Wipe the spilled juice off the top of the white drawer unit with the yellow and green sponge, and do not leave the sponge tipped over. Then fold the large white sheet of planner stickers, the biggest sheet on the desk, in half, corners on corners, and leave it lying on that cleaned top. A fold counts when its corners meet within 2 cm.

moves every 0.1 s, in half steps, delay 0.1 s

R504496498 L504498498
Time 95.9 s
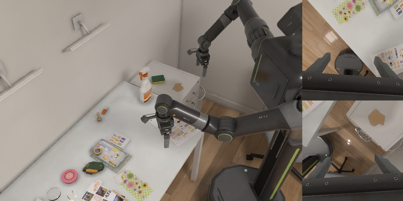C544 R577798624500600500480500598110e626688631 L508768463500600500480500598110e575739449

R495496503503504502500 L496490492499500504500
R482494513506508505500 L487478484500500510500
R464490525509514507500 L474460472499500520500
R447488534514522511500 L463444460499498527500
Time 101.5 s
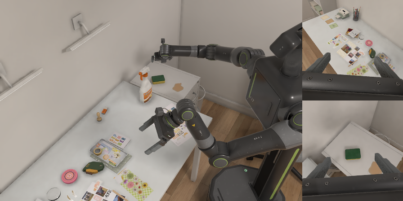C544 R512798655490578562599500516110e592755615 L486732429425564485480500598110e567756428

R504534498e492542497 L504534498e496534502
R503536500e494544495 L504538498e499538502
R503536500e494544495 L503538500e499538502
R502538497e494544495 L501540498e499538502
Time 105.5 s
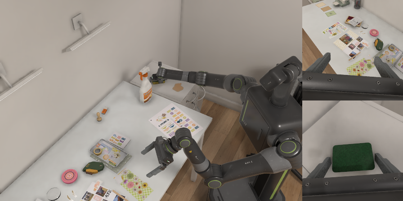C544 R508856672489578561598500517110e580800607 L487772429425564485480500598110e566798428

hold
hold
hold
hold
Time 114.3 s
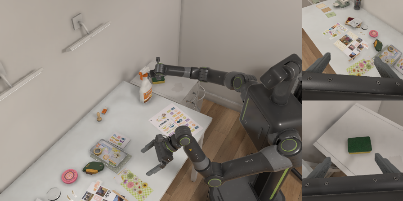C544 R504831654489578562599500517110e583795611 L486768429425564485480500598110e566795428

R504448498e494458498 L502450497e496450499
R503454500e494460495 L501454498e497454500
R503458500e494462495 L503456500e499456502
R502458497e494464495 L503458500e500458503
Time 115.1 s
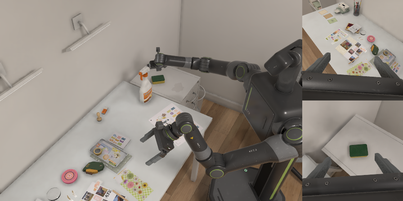C544 R504811654489578562599500517110e583776611 L487748429425564485480500598110e566776428

R504458498e494464495 L503460500e499460502
R504466498e493468492 L504466498e502464504
R503476500e493474489 L504476498e505474504
hold
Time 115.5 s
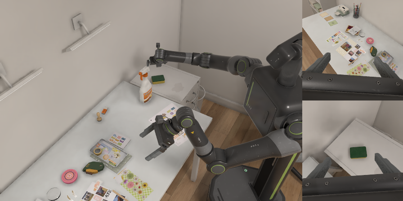C544 R504804654489578562599500517110e583767611 L486740429425564485480500598110e566767428

R502496497
hold
hold
hold
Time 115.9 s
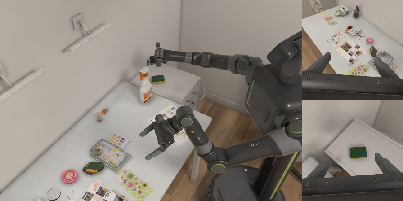C544 R504803654489578562599500517110e583766610 L486740429425564485480500598110e566766428

R517498491497494500500
R535502479493486499500
R553508468490478497500
R565510460485472496500
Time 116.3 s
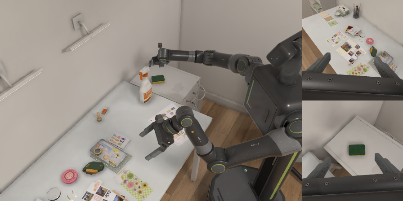C544 R509804651485580558597500524110e589765614 L486740429425564485480500598110e566766428

R570512454482470493500
R567512448482468493500
R559514445482468493500
R551514443481468492500
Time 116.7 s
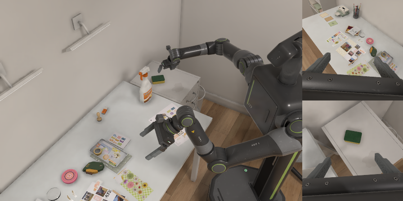C544 R523808641477587544589500546110e607752625 L487740429425564485480500598110e566766428

R540512440481468492500
R530510440481468492495
R520510439481468495500
R513510436481468495493
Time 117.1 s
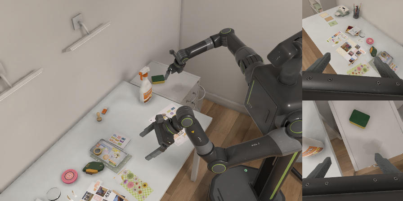C544 R530811628473593526575503566110e613738629 L486740429425564485480500598110e566766428

R507510437482468493500
R503508436482468493494
R503508436482468493500
R504508434482468493500
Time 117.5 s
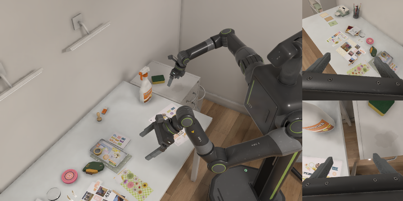C544 R531814614474596506557510582100e614739629 L486740429425564485480500598110e566766428

R506510435484470495500
R506508435484470495496
R506508435482468493500
R506508435482468493500
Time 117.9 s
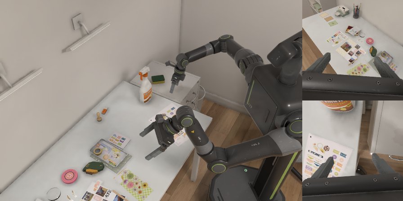C544 R532816600479597488537519591096e613748627 L486740429425564485480500598110e566766428

R506508435482468493500
R504508437482468493495
R504508437484470495500
R507508437484470495500
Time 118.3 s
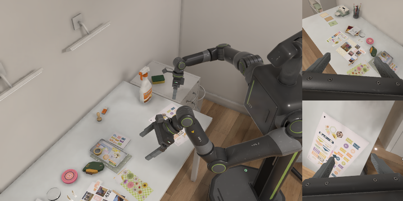C544 R532819586489595470515531594091e609761623 L486740429425564485480500598110e566766428

R507508437482468493500
R506506438482468493496
R506506438484468495500
R509508438484470495500
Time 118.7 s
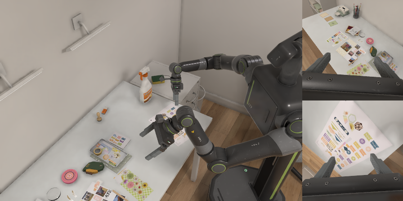C544 R533821572502590457494543590087e604773615 L486740429425564485480500598110e566766428

R509506438482470493500
R507506439482468493495
R507506439484468495500
R507506439484468495500
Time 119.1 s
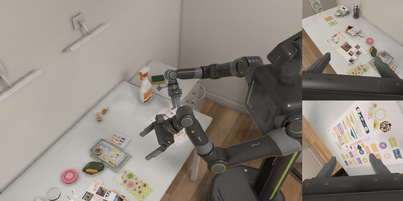C544 R534823558518583448475555579082e597784604 L486740429425564485480500598110e566766428

R508508442484470495500
R506512448487472494500
R506524461490480497500
R506538474494488498497
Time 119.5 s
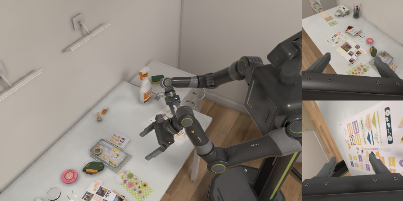C544 R535826546533576444461565565082e589792591 L486740429425564485480500598110e566766428

R504542488497494498500
R502536497
R501522498
hold
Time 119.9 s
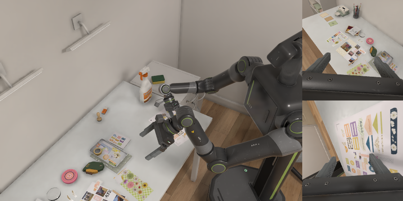C544 R535834544537574444460567562079e588796585 L486740429425564485480500598110e566766429

hold
R503496500
hold
hold
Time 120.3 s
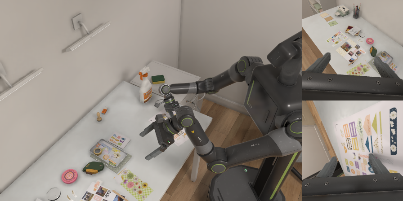C544 R535835544537574444460567562079e588796584 L486740429425564485480500598110e566766428

hold
R501500498
hold
R501502498
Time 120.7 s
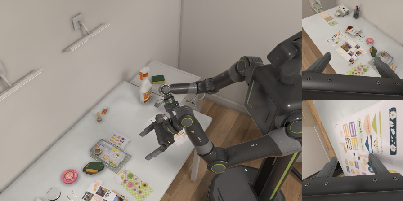C544 R535835544536574444460567562079e589796584 L486740429425564485480500598110e566766428

hold
R501502498
R501502498
R504502501502502501500
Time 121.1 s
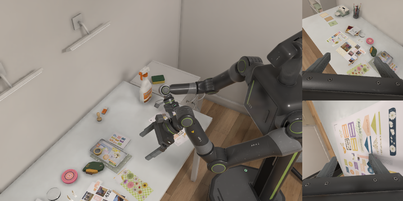C544 R535836544536574444460567562079e588796584 L486740429425564485480500598110e566766428

R508502503502510501500
R512502507500518500500
R516502512500526500500
R520502516500532500500
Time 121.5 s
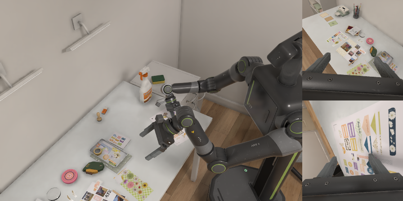C544 R536836545530575441465567566078e592796586 L487740429425564485480500598110e566766428

R522502517500534500500
R522502517498534499500
R520502516498534499500
R520502516500536500500
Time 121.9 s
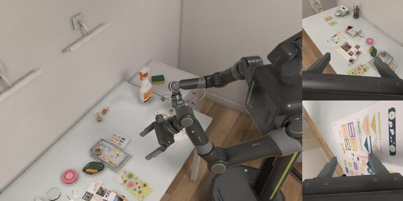C544 R540836549515574435483567572078e603794596 L487740429425564485480500598110e566766429

R522502517500536500500
R522502520498534499500
R521502519498534499500
R521502519500536500500
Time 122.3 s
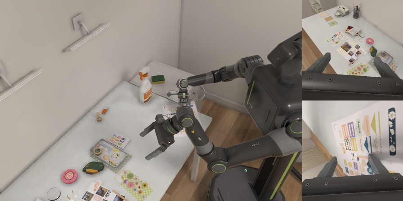C544 R544836553497574433502567574078e616789604 L487740429425564485480500598110e566766428

R521502522500536500500
R521502522500534500500
R521502522500534500500
R521502522498536499500
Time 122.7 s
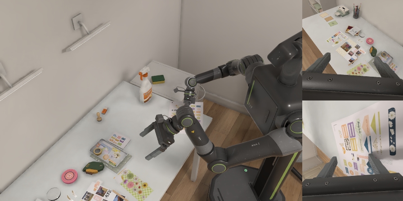C544 R548836558480574436521567572078e627783611 L487740429425564485480500598110e566766428

R521502522498536499500
R521502522500534500500
R521502522500532500500
R518502519500528500500
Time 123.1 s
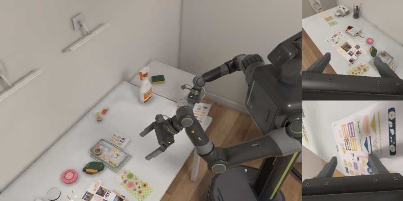C544 R552836562465574443539567563078e637776615 L487740429425564485480500598110e566766428

R514502514500520500500
R509502507500512500500
R505502504500506500500
hold
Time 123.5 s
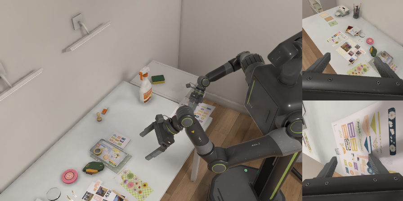C544 R554836565457574448546567558078e643772617 L487740429425564485480500598110e566766428

hold
R505482504
R511466512499500502497
R526470531493496505497
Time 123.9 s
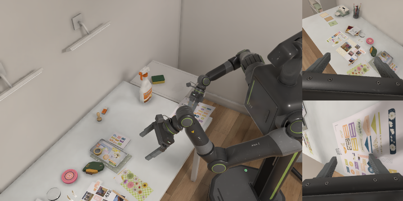C544 R554833566457574448547567557079e643770618 L486740429425564485480500598110e566766428

R543482552491494505493
R547490563489496507500
R547496563491496508500
R546498565491496508493
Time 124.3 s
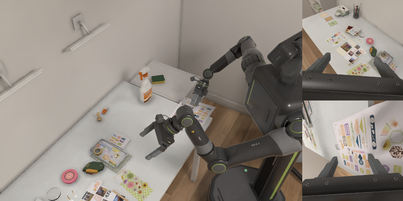C544 R563830578456569442542573554072e644751626 L487740429425564485480500598110e566766428

R551498571488494508500
R554498576487494510496
R556498578486494512500
R552502570483494515500
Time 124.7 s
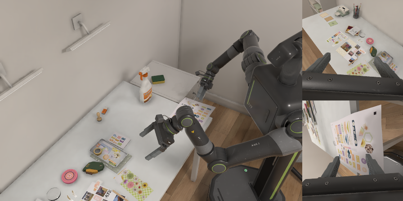C544 R574830594455561434535580549064e647742627 L486740429425564485480500598110e566766428

R535514546480498515500
R518524522478500515500
R508530509476498517500
R505530504476498517500
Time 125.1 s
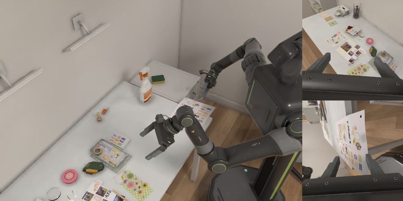C544 R581834604450544425524590536064e652753623 L487740429425564485480500598110e566766428

R506530502475500516500
R508530503475500516500
R506530505478500515500
R505526504479500514500
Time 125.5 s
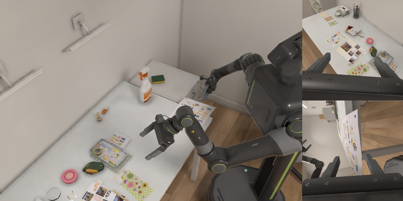C544 R582841605446522419512598518064e647774614 L487740429425564485480500598110e566766428

R503520502483500512500
R503514500488500508500
R504506498493500505500
hold
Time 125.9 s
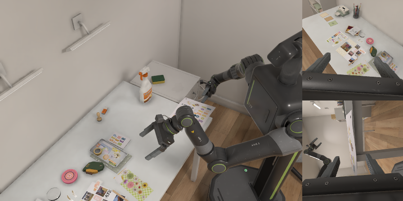C544 R582846606444507417504600506064e634787607 L486740429425564485480500598110e566766428

R501496498
hold
hold
hold
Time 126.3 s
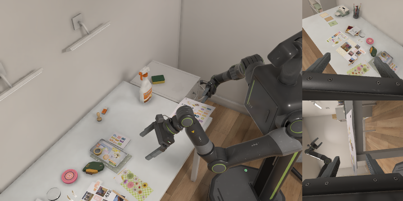C544 R582846606444507417504600506064e633788606 L487740429425564485480500598110e566766428

hold
R500498500
hold
hold
